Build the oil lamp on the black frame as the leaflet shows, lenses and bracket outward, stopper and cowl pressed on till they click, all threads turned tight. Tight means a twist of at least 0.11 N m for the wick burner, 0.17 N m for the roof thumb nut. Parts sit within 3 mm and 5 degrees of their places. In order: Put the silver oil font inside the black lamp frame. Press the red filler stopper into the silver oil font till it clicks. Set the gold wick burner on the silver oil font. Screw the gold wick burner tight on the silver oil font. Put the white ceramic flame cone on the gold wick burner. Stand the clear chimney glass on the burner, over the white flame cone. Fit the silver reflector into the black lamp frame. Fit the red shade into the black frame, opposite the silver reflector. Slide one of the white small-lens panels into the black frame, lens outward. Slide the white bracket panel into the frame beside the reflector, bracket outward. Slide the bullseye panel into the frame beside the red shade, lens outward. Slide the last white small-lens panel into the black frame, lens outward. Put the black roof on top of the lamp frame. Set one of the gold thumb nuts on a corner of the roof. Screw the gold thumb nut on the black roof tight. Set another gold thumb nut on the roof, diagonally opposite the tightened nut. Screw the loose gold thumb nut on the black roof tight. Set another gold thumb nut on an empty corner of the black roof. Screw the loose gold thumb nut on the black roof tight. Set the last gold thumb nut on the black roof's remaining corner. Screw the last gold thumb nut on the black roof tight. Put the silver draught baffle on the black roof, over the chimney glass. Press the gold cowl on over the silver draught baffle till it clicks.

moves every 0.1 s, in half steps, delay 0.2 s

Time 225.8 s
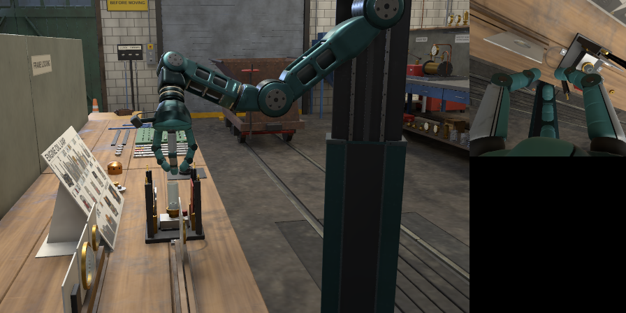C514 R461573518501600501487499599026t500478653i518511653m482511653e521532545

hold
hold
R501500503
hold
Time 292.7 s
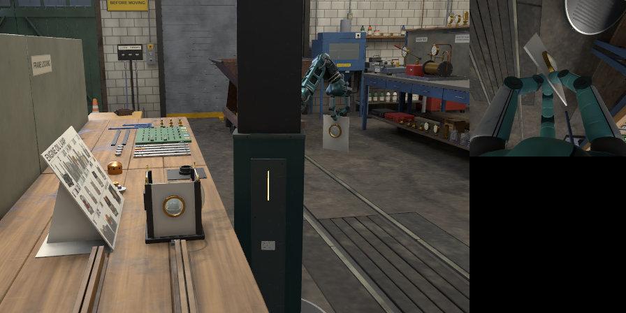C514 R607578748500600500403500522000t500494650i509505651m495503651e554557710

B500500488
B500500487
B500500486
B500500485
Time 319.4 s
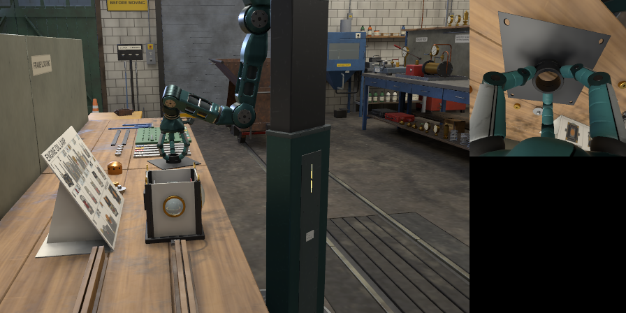C514 R437600678499600501529501404042t500471652i526515652m474515651e502564679

R485448382495458515500
R486450378495462515500
R489452377494462513500
R493454379495464506500
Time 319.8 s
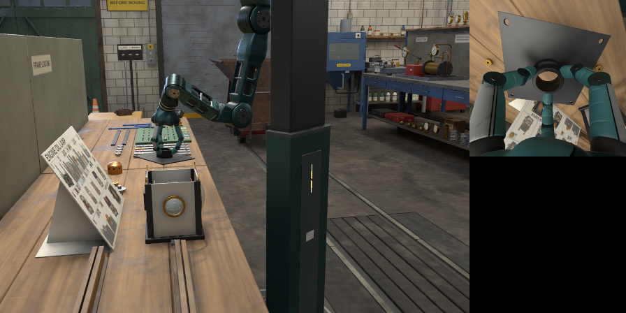C514 R434589652490599497557504418042t500471652i526515652m474515651e498563671

R497456378497466503500
R503458376497466501500
R507460376498468499500
R513460377502470496500
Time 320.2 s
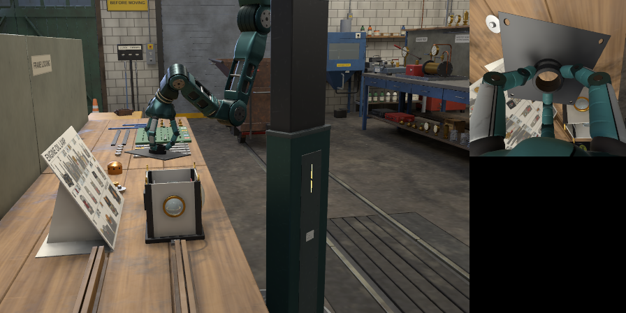C514 R434580624488599492577504436042t500471652i526515652m474515651e493558658

R520460377505470494500
R527462376507470490500
R533464377510472487500
R538464381509472491500
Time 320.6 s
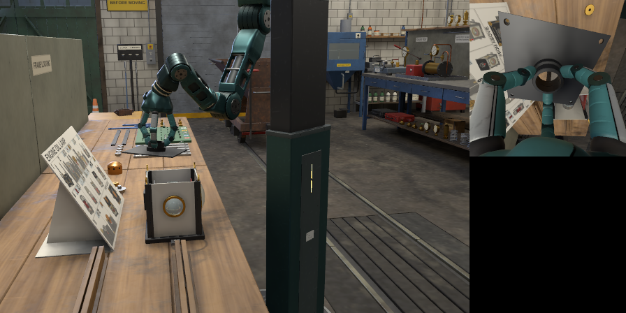C514 R438572597495600495590502455042t500471652i526515652m474515651e488548640

R545466384504474495500
R551476391501476498500
R548490403500478500500
R533522436499486502500
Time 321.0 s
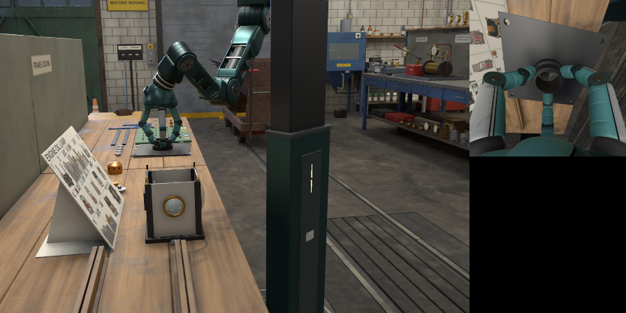C514 R448566572500600500597500474042t500471652i526515652m474515651e490534622

R517546471497492501500
R505536494
hold
Ri463477476m536480477
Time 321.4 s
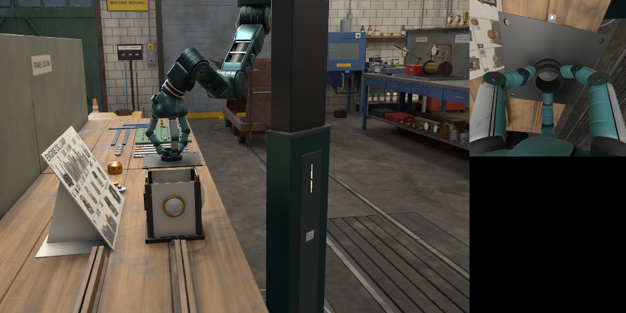C514 R454572562500600500598500482042t500471652i526515652m474515651e493532619

Ri463477476m536480477
R500498500i463477476m536480477
Ri463477476m536480477
R500502500i463477476m536480477
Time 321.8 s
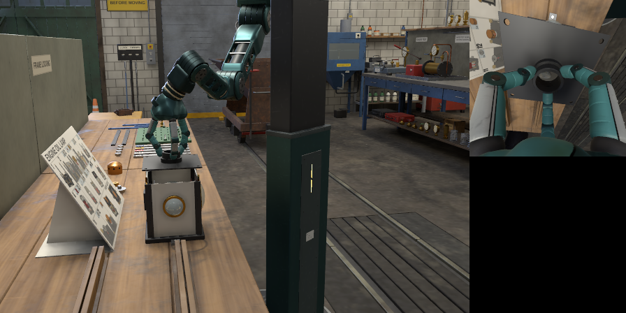C514 R454572563500600500598500482042t500471652i526515652m474515651e493532619

R500510500503500499500i463477475m536480477
R500516500i463477475m536480477
R501514498i463477476m536480477
R502514501i464477476m536480477
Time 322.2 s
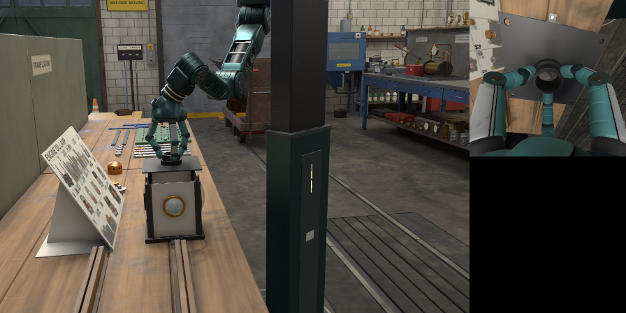C514 R453575562500600501598500482042t500471652i526515652m474515651e493532619

R502514501i464477476m536480477
R501512503i463477475m536480477
Ri464477475m536480477
R500498500i464477476m536480477
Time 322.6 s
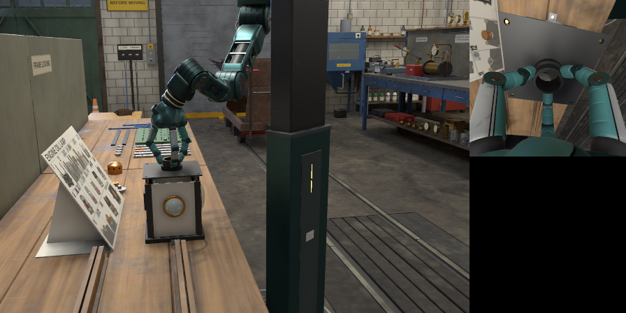C514 R454578562500600501598500482042t500471652i526515652m474515651e493533620

Ri464477476m536480477
Ri464477476m536480477
Ri464477475m536480477
Ri464477475m536480477
R502498501i464477476m536480477
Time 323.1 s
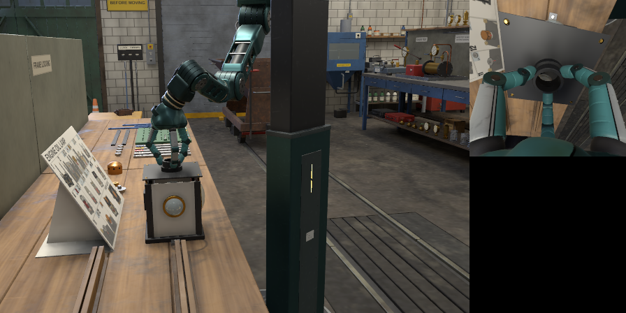C514 R454578562500600501598500482042t500471652i526515652m474515651e493533620

Ri464477476m536480477
Ri464477476m536480477
Ri464477475m536480477
Ri464477475m536480477
R501500503i464477476m536480477
R501512503i464477476m536480477
R502522501i464477476m536480477
R502516501i464477476m536480477
Ri464477476m536480477
Ri464477475m536480477
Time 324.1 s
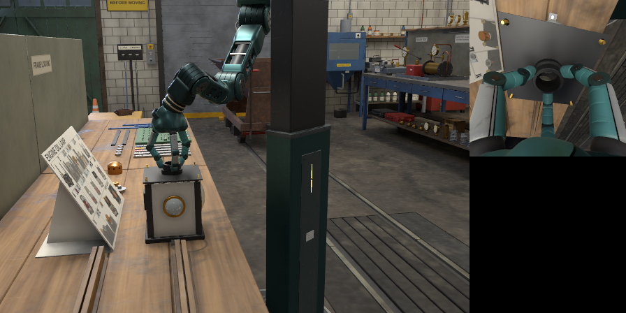C514 R454582562500600501598500482042t500471652i526515652m475515651e494533620

Ri464477475m536480477
R502502501t500524489i471481484m528484485
Rt500509497i489493496m510494496
R500500500t500499500i500500501m500500501
R500498500t500499500i501501500m499500500
R500494500t500499500i501501500m499501500
R500470500t500499499i501501499m499501499
R500448500t500498499i502501499m499501499
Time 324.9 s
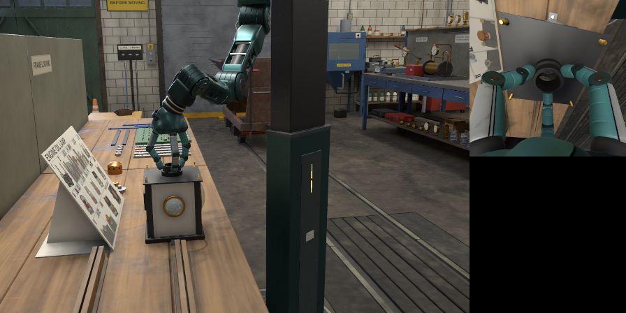C514 R454581562500600501598500482047t500468652i528516653m472516652e494533620

R500460500t500498500m499501500
Rt500498501
Ri501501501m498501501
R500500500t500499500
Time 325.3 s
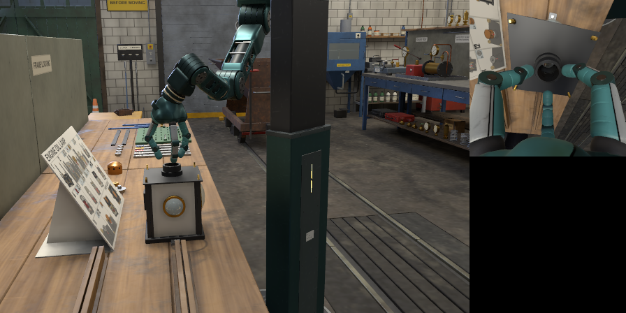C514 R454574562500600501598500482051t500466652i530517652m471517651e493532619

R498498505t500503500i499499501m501499501
R480496535t500505500i496498500m504498500
R459494567i496497500
R444500596t500505500i496497500m504497500
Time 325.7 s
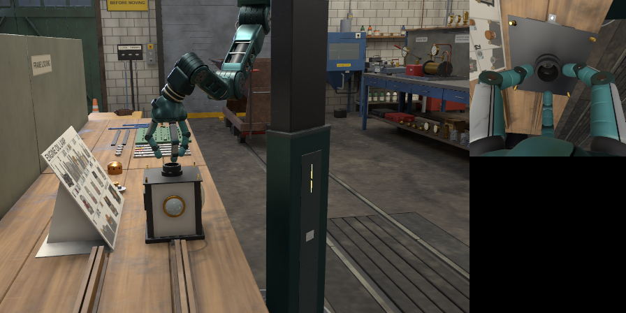C514 R452573565500600501598500482049t500468652i529517653m471517652e492534621

R436508609500502500500t500504500i496498500m504498500
R432516614t500501500i499499500m501500500
R432518614500504500500t500508497i489494496m510494496
R434522613500504500500t500501500i498499500m502499500
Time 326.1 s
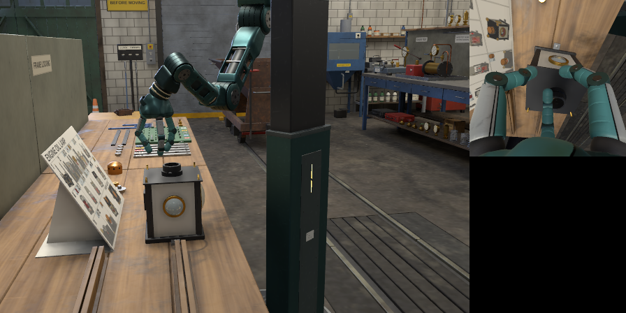C514 R438575588500600500598500481039t500473652i525514652m475514652e487544635

R435524611502506501500t500506498i492496497m508496497
R433528610502506501500t500497502i503502502m497502502
R433532610500506500500
R435538611500506500500
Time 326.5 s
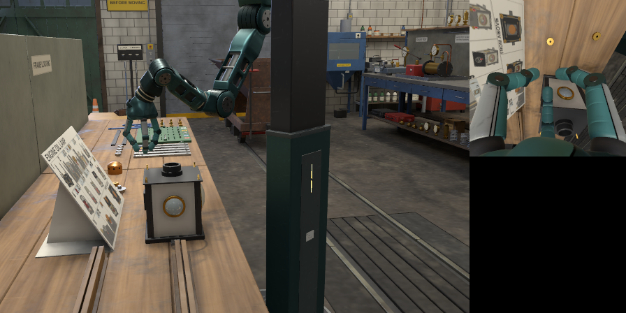C514 R423580612500600500597500477027t500477651i519511651m481511650e482551649

R437540608501506503500
R438544606501506503500
R438548606499506502500
R438550606500506500500
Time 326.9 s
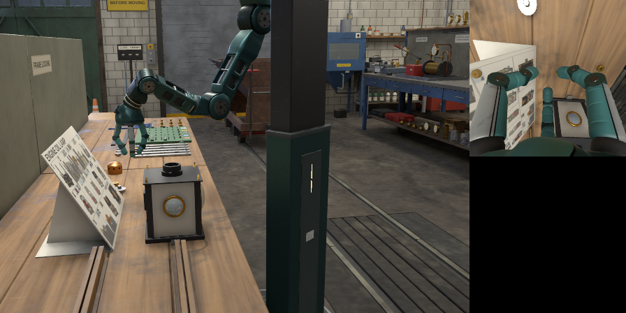C514 R408589636500600500596500472035t500474653i522513653m477513652e479554661

R438552606502506501500
R438554604501504503500
R439556602
R444550591
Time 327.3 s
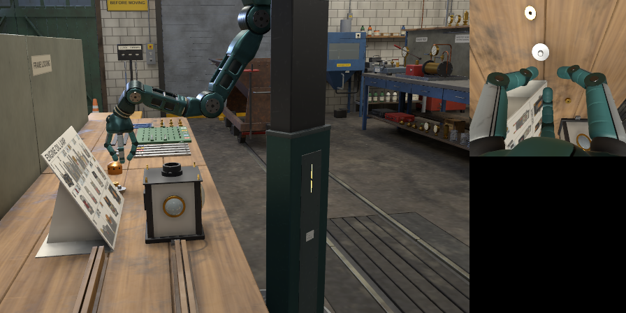C514 R392603662501600500595499469035t500474653i523513653m477513652e473553671

R456542575501502503500
R474524543
hold
hold
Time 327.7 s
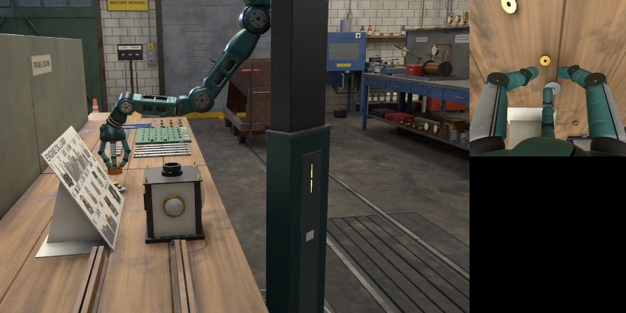C514 R384610675501600500595499468035t500474653i523513653m477513652e466549677

hold
hold
hold
R498500499
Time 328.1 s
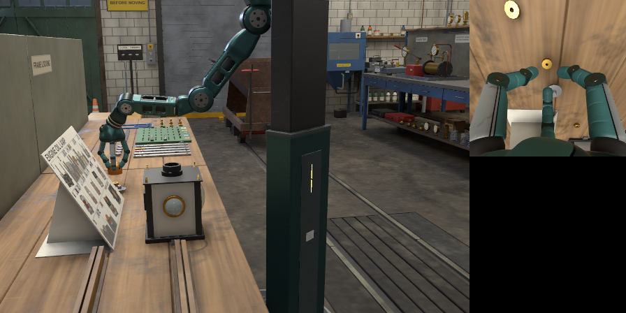C514 R384610675500600500595500468035t500474653i523513653m477513652e466549677

R496502498
hold
hold
hold
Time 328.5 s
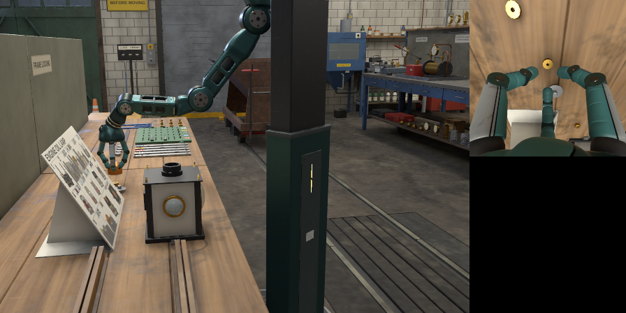C514 R384610674500600500595500468035t500474653i523513653m477513652e466549677

R500528500
R500558500498500499500
R500564500
R499554502
R500540500
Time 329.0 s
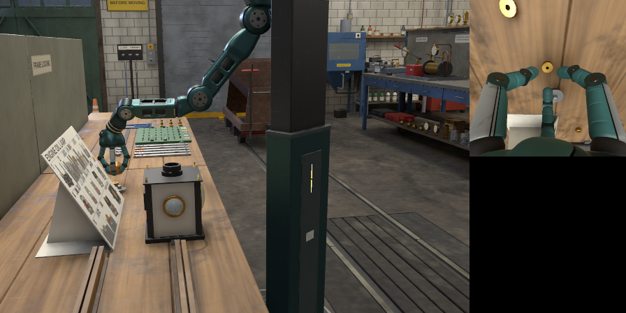C514 R384620674501600500595499468035t500474653i523513653m477513652e464547677

R501524498
R501512498
hold
hold
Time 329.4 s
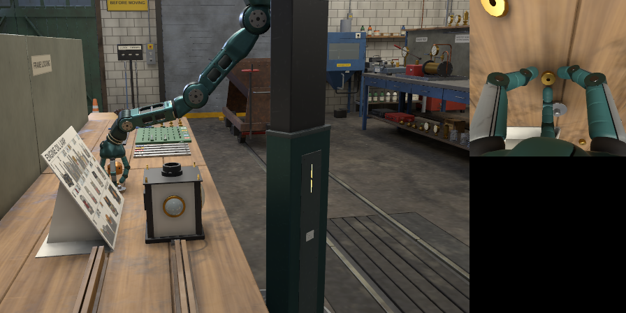C514 R384626674501600500595499468035t500474653i523513653m477513652e462545676

hold
Rt500506500i495497500m504498500
hold
Rt500506500i495497500m504497500
Rt500506500i495497500m504497500
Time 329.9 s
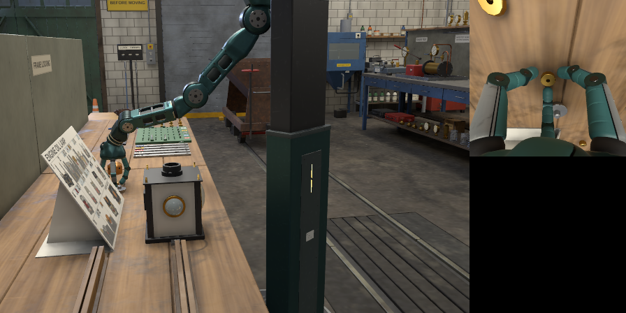C514 R384626674500600500595500468031t500477653i521512653m479512653e462545676

Rt500506500i495497500m504497500
Rt500501500i499499500m505497500
R502500501t500504498i495497497m504498498
Rt500511495i487492493m511493494
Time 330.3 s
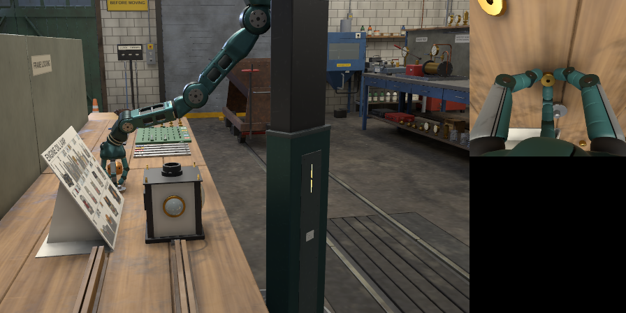C514 R384626674500600500595500468021t500482654i517510654m483510653e462545676

Rt500514493i483490491m514492491
Ri484491492m514492492
hold
hold
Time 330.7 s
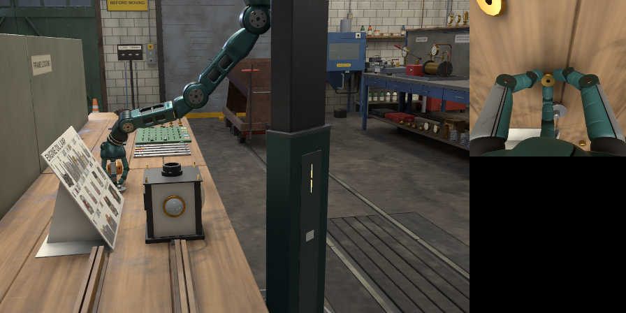C514 R384626674500600500595500468019t500483653i516509653m484509652e462545676

R508472482500494500500
R519448458500488500500
R533444436500482500500t500513494i484490491m515492492
R540448419500478500500t500514493i482489489m517490491
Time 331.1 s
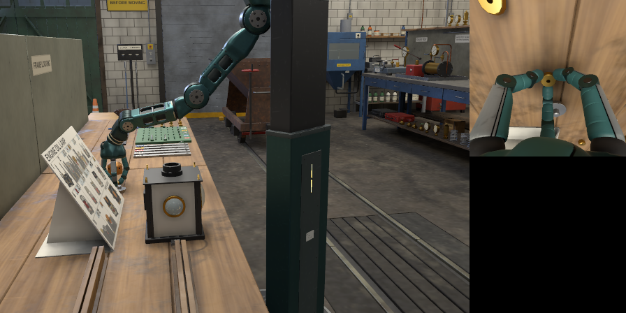C514 R385622672500600500596500471019t500484652i516509653m484509652e467549675

R545450408500474500500t500516492i480488488m519489489
R549448399501470498500i479488487
R550448397501468498500
R551448396500468500500
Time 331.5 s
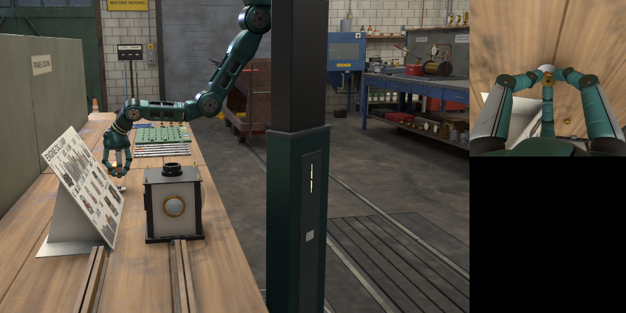C514 R396609651499600500600501491018t500484652i515509652m484509652e476554670

R553448396498468499500
R552446398499468497500
R550446397501468498500
R548446397501470498500
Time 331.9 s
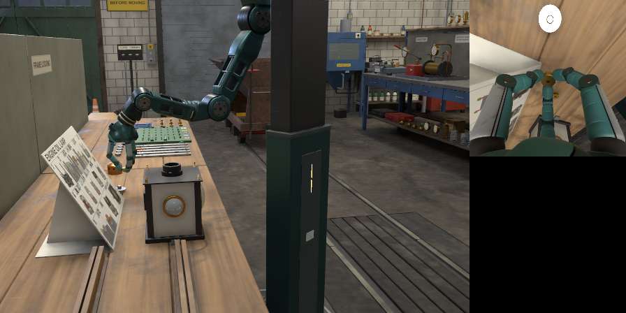C514 R406599632499600500599501512018t500484652i515509652m484509652e481555663

R548446397499470497500
R550446397498468499500t500514493i482489490m517491491
R552448398498470499500t500513494i484491491m515492492
R552446398501470498500t500512495i485491492m514492493
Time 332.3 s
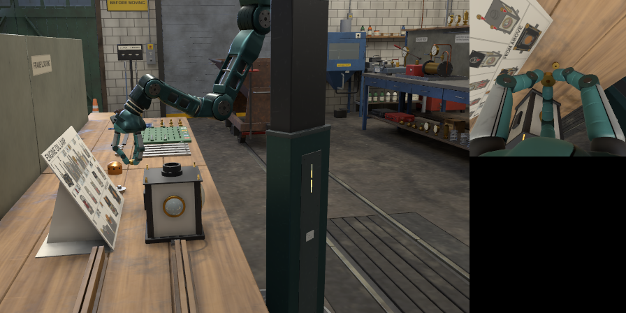C514 R417587609500600501594500535018t500484652i515509652m484509652e482552653

R549448399501470498500
R548452403498472499500t500512494
R539476421498478499500
R528498442500484500500
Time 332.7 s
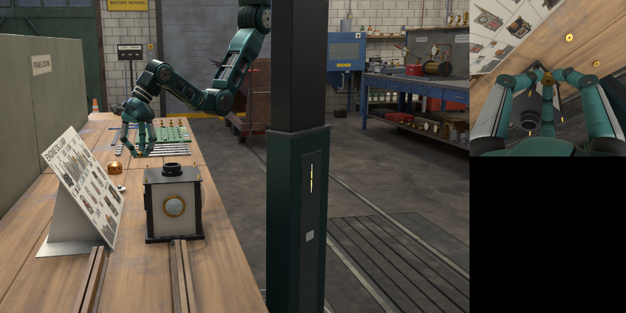C514 R429576587500600501583500556019t500483653i515509652m484509652e482546640

R513506471i485491492
R503502493
R499500502498500499500
hold
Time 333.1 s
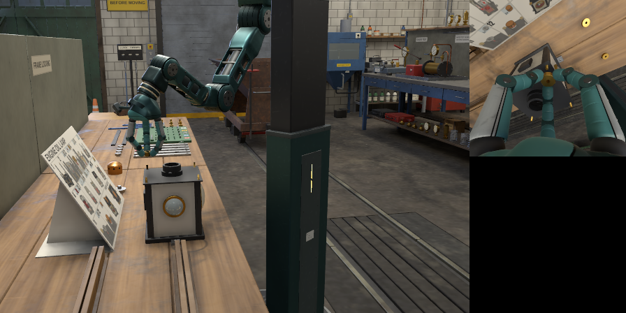C514 R435575576500600501577500564018t500483653i516509652m484509652e483543636

R500502500
R498512499
R496522500498500499500
R497524503
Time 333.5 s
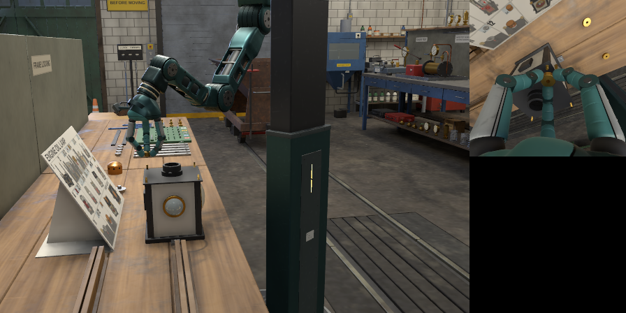C514 R434575576500600500577500564018t500483653i516509652m484509652e483544637

R499522502
R500518500
R500516500499500502500
R500510500
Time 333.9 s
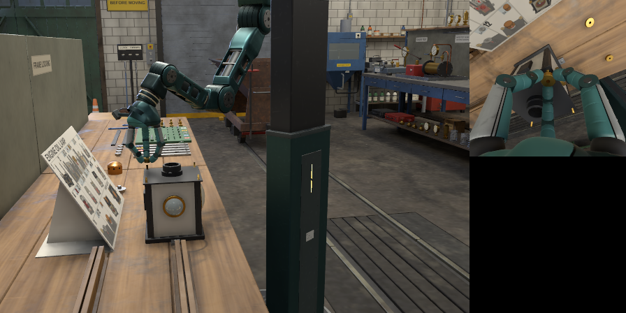C514 R434581577500600500577500564018t500483653i516509652m484509652e484545638

hold
R500500500
hold
hold
hold
